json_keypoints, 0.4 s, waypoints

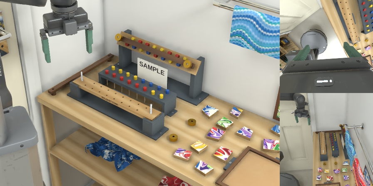R 352 -289 293, 0 0 -100, 0 -100 0, 110. Camera -747 37 944, 73 -37 -57, -44 -90 1
{"arm": {"points": [352.6, -289.2, 412.8, 352.5, -224.1, 292.8, 352.5, -354.1, 292.7]}}

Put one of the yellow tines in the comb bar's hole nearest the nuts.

{"arm": {"points": [359.1, -304.5, 411.3, 364.6, -239.5, 291.4, 353.3, -369.1, 291.2]}}
